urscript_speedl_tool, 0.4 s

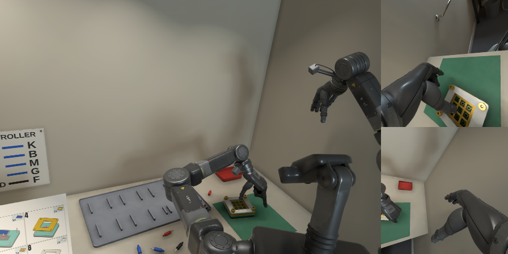R 499 305 945, 0 100 0, 14 0 99, 96, tips 15 -12 123, 21 106 124, 4 106 125, -13 107 122, -28 104 102. L 343 720 955, 1 100 0, -93 1 36, 64, tips 15 7 124, 15 -99 126, 6 -44 75, -10 -40 66, -21 -40 59. Base. Camera 1599, 4 39 92, 99 -10 0

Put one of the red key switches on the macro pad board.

speedl(in_tool([0.000, 0.000, 0.000, 0.00, 0.00, 0.00]), a=5) # right
rq_move(0) # right
set_thumb([0.000, 0.000, 0.000]) # right
set_index([0.000, 0.000, 0.000]) # right
set_middle([0.000, 0.000, 0.000]) # right
set_ring([0.000, 0.000, 0.000]) # right
set_little([0.000, 0.000, 0.000]) # right
speedl(in_tool([0.033, 0.148, -0.003, 0.05, -0.01, -0.69]), a=5) # left
rq_move(162) # left
set_thumb([0.001, -0.039, -0.041]) # left
set_index([0.001, 0.038, -0.029]) # left
set_middle([0.000, 0.000, 0.000]) # left
set_ring([0.000, 0.000, 0.000]) # left
set_little([0.000, 0.000, 0.000]) # left
set_base([0.000, 0.000, 0.000])
